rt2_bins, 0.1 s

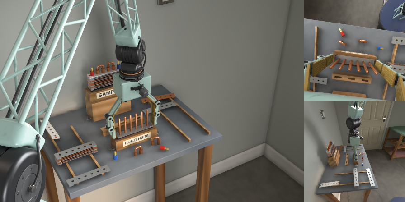R 554 -544 859, 0 0 -100, 0 100 0, 166. Base. Camera -597 18 1795, 74 -41 -53, -49 -87 -1

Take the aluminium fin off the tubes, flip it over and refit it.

0 128 128 128 128 128 128 44 128 128 128
